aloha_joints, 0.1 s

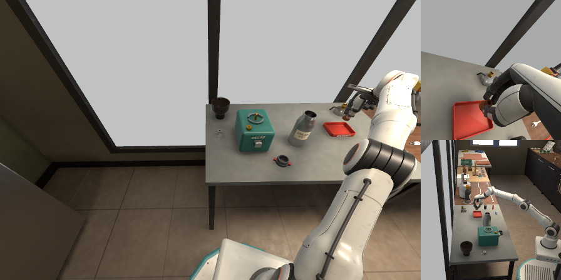R joints 23 56 34 -7 54 -23, 896 -302 115, 12 -2 -99, 95 -28 12, 12, tips 21 50 176, 34 83 178, 8 83 177, -14 61 79, -31 59 72. Torso joints 345. Base. Camera 20 179 633, 66 21 -72, 30 -95 0
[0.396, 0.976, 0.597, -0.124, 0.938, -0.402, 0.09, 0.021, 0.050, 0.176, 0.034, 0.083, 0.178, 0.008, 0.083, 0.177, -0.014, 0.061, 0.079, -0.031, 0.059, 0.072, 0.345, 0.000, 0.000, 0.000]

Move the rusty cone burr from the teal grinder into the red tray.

[0.390, 0.999, 0.636, -0.172, 0.837, -0.274, 0.00, 0.022, 0.062, 0.172, 0.033, 0.077, 0.176, 0.009, 0.078, 0.175, -0.014, 0.062, 0.079, -0.030, 0.059, 0.072, 0.345, 0.000, 0.000, -0.001]
